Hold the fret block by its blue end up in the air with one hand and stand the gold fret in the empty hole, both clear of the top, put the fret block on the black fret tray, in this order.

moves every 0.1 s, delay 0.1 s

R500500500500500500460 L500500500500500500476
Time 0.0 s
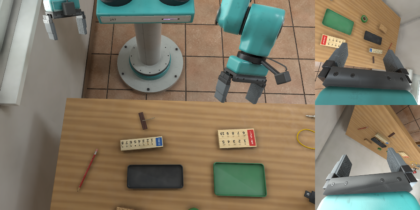C573 R429670361506570428567550555094 L556654302482567428406466492094

R500500497499497502460 L496506498500502499500
R501501492497491506460 L490514496499505496500
R502503486495485511460 L482525493498509494500
R502505481494479516460 L475535490497513492500
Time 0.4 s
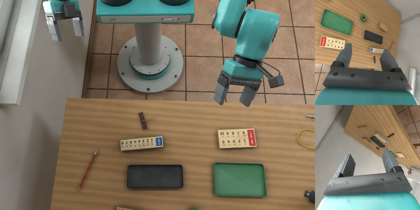C573 R429670358508568427558556559068 L553658300481567428405470497071

R502505481494479516460 L474536489497514492500
R501503485494483513463 L478529492497512495500
R501502488495485511500 L483523494497510496500
R502503488495486511500 L483523494498510496500
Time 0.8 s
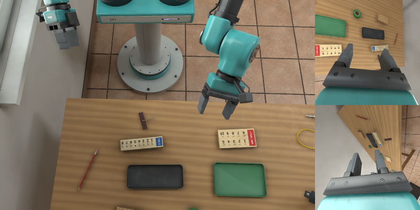C573 R430672351516563424527571565032 L543671296474566430404479516070

R502503484494483513500 L477530492497514497500
R503504480492478516500 L471538490496519497500
R503505479491476518500 L469541490496522498500
R503504478490475519500 L468542491496524499500
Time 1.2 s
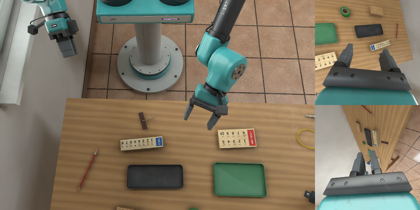C573 R431674345523560424498579561018 L534683293464565433407485535070

R502505478490475519500 L468541491496525500500
R502505479490475518500 L469538492496526501500
R503505479490476518500 L471535494496526501500
R503505479489476518500 L473534495496526500500
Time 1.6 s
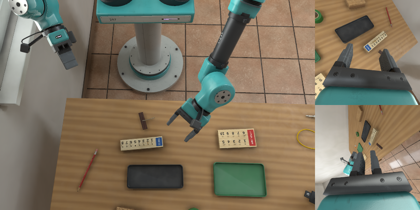C573 R433676334538557427451579536018 L519702288440562449430490570070

R503505479489476517500 L476530497496526500500
R502505480489476517500 L479527498497526499500
R503506480489476517500 L482524499497526497500
R502505480489476517500 L484522499497525495500
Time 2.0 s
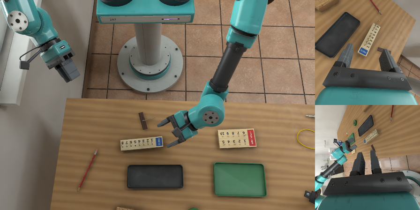C573 R434678325549556433425566500018 L508715287426561472461495592070

R502505483491480514500 L489517500497521495500
R501503489493485510500 L493511500498515496500
R501501494496492506500 L497505500499508498500
L498502500500503499500
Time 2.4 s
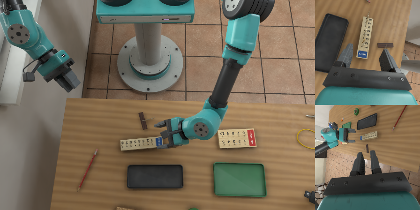C573 R435680319556557440418550472018 L504721287425565490486500599070

hold
hold
R500501498498497502500 L498506498500500500492
R501503495497494504500 L496513497
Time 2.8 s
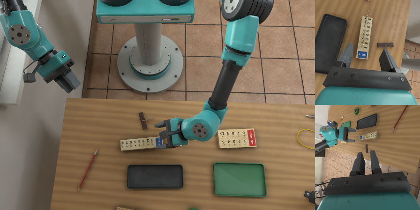C573 R435680319556558440418548469018 L504722287425566492489500599070

R501504492496490507500 L494520496
R502504490494487509500 L494525495
R502505489493487509500 L494529495
R502505489494487509500 L496528496
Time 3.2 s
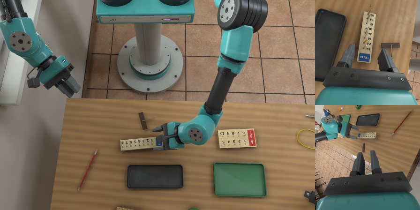C573 R436682315559560445420535452018 L501732285425566492489500599062

R501504491495489507500 L497523498
R501503494496492505500 L499516499
L499509500
hold
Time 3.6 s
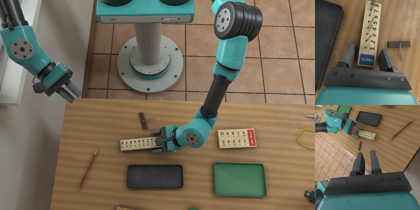C573 R436684312561561450425524439018 L500741285425566492489500599062

R500500500500500500500 L500500500
hold
L500500500500500500460
L500500500500500500460
L500500500500500500460
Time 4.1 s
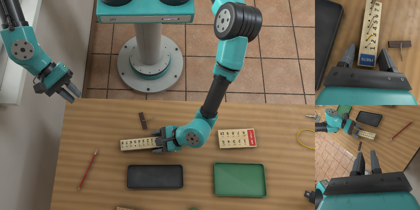C573 R436684312561561450425524439018 L500741285425566492489500599061

L500500500500500500460
L500500500500500500490
L500500500500500500490
L500500500500500500490
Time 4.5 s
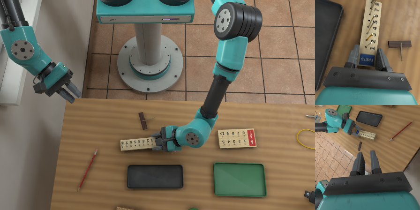C573 R436684312561561450425524439018 L500741285425566492489500599042

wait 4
R508501494499498501500 L500492500
R517503488498495503500 L500484501
R528505483497493505500 L500475502500501500500
R537506481496491505500 L500469505500502501500
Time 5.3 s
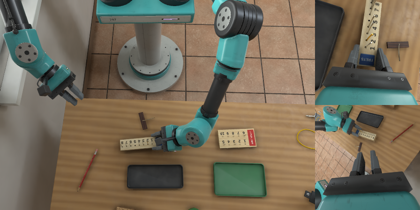C573 R440684309561562451427522436018 L500737285425566492489500599042

R542507480495490506500 L501465510500504501500
R542507482495490506500 L501468513500505501500
R543508484495490506500 L500476513500505500500
R543509486495490506500 L500484511500504500500
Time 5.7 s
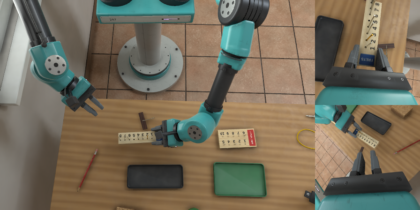C573 R455687302562564455434512426018 L500725288425566495493500600042

R543510488495490507500 L500491507
R543512489495490507500
R542514489495490507500
R540515490495490506500
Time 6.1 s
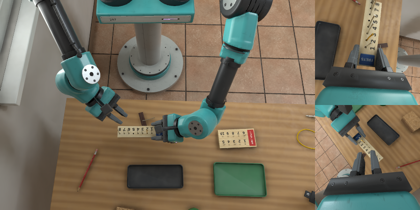C573 R476692296563567461448499415018 L500719292425566498498500600042

R532514492496492505500
R523512494497494504500
R511506497498497503500
hold
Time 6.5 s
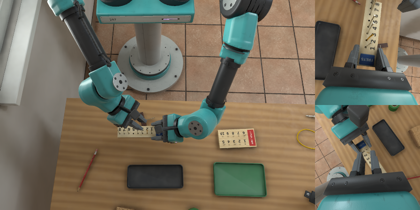C573 R489697293562570464458491410018 L500719291425566498498500600042

R499500500
hold
hold
hold
R503501499
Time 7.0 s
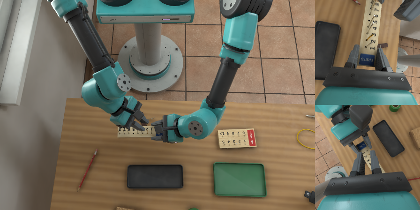C573 R491698293561571464460489409018 L500719291425566498498500600042

R506502498
R509504496
R510505495500500499500
R510507495
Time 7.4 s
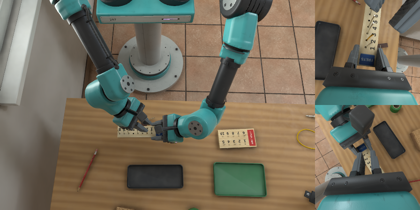C573 R493699292561571464460489409018 L500719291425566498498500600042

R507510496
R504512496
R501513496
R501511497
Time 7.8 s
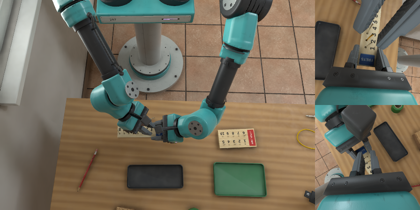C573 R496704290562570465460489409018 L500719291425566498498500600042

R500508498
hold
hold
R500500500
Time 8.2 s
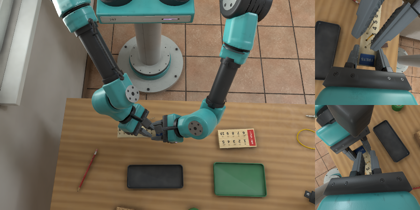C573 R497707289562570465460489409018 L500719291425566498498500600042

hold
R500500500500500500496
R500500500501499500500
R500500500501499501496
hold
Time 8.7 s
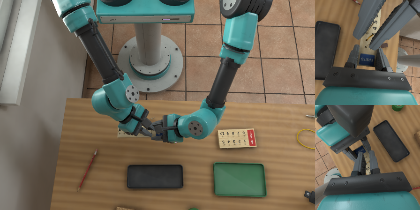C573 R497707289562570465460490409014 L500719291425566498498500600042

R500500500500500500497
hold
R500500500500500500497
hold
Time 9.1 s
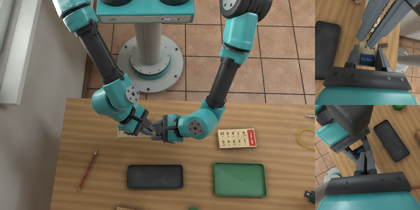C573 R496707289562571466461490409004 L500719291425566498498500600042

hold
hold
hold
R500499500500500501505
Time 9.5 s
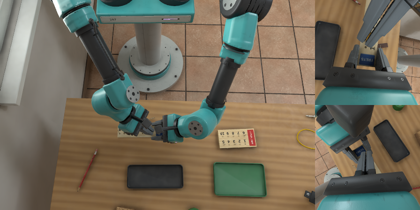C573 R497707289562571466461490409001 L500719291425566498498500600042

R500497500
R501494500
R500492500
R500490500
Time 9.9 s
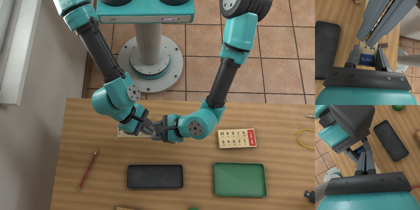C573 R497705289561572466461489409002 L500719291425566498498500600042

R500490500
R500491500
R500495500
hold
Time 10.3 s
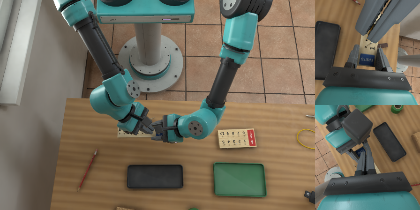C573 R496702289561572466461489409002 L500719291425566498498500600042

hold
hold
R500499505
R499498510
R496498511
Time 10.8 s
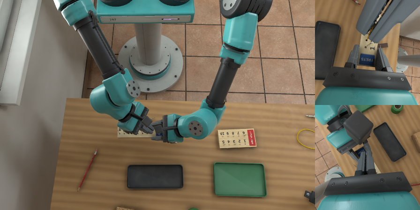C573 R497701290561572466461489409002 L500720291425566498498500600042

R492499508
R486500505499500501500
R483501502
R481501501499500501500
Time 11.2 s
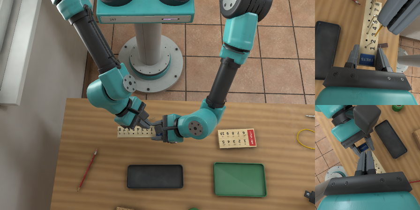C573 R493701293561572465461489409002 L500719291425566498498500600042

R482501500499500501500
R485501496
R490502493499500501500
R494502491
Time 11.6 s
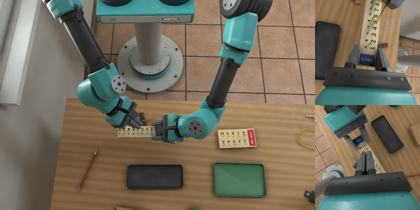C573 R486701293560572464461487409002 L500719291425566498498500600042

R498502490
hold
R500500498
hold
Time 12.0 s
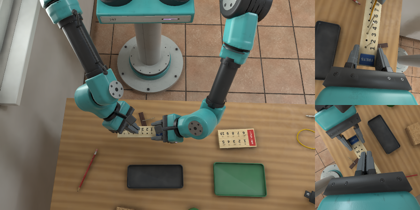C573 R484702289559572464461486409002 L500719291425566498498500600042

hold
hold
R500501500
hold
R499502500
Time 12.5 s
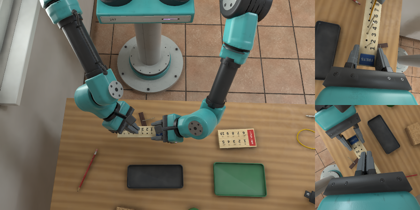C573 R484702289559572464461486409002 L500719291425566498498500600042

R500503500
R500504500
hold
hold
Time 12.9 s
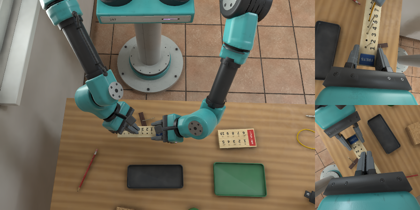C573 R484703289559572464461486409002 L500719291425566498498500600042

hold
R500503500
R500506500
R500507500
R500506500
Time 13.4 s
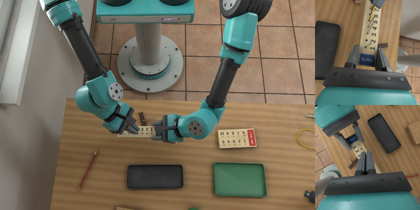C573 R484705289559572464461486409002 L500719291425566498498500600042

R500505499
R500505499
hold
hold
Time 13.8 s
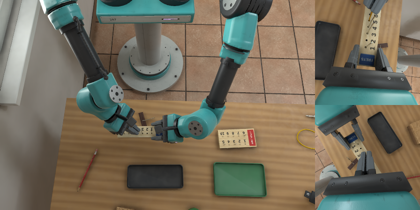C573 R484707289559572464461486409002 L500719291425566498498500600042

hold
R500500500500500500512
hold
hold
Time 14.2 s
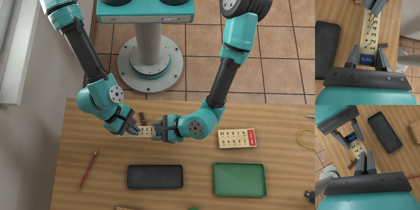C573 R484707289559572464461486409008 L500719291425566498498500600042

hold
R499495501
R498486503
R493476505
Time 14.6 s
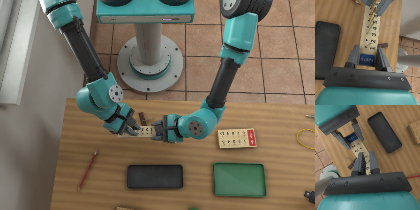C573 R484706289559572464461486409014 L500719291425566498498500600042

R485468508
R474469511500500500536
R466478513
R461487514
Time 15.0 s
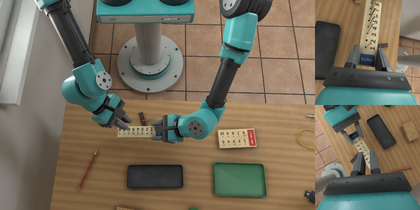C573 R475694293559572463461486409019 L500719291425566498498500600042

R459492515
R458496515
R457498516
R462499514
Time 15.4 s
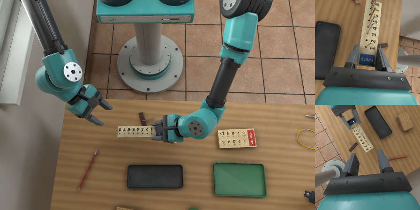C573 R457690299559572463461486409050 L500719291425566498498500600042

R471499511
R483501507 L500500500
R492500503
hold
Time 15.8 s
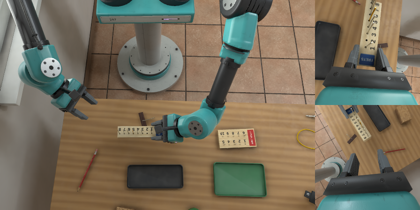C573 R446690303559572463461486409050 L500720291425566498498500600042

R500500500
hold
L502500496
L505500488
L509500477499499501500
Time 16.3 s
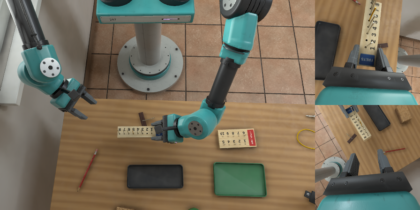C573 R446690303559572464461486409050 L500720291425566498498500600042

L513501467498498501500
L515503462497498500500
L516505461497497500500
L515507461497497500500
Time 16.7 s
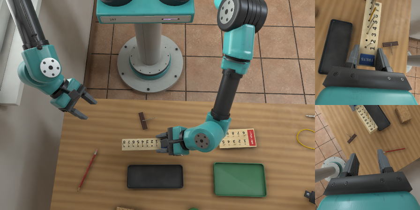C573 R446690303559572464461486409050 L506720278425566495496503600042

L515510460497497500500
L514514462496496500500
L514520465495495500500
L510522472495495500500
